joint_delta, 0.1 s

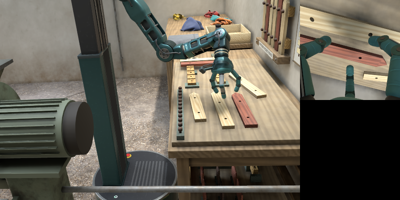R joints 14 25 87 -44 -100 -99, 510 -194 874, 12 -9 -99, 25 97 -6, 82, tips 0 -50 152, 42 24 152, -43 25 152. Torso joints 692. Base. Camera 347 -1400 1401, -13 90 -42, 99 11 -9

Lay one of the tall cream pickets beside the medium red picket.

R538527454512443523501t500500500i501501500m500500500 B500500500
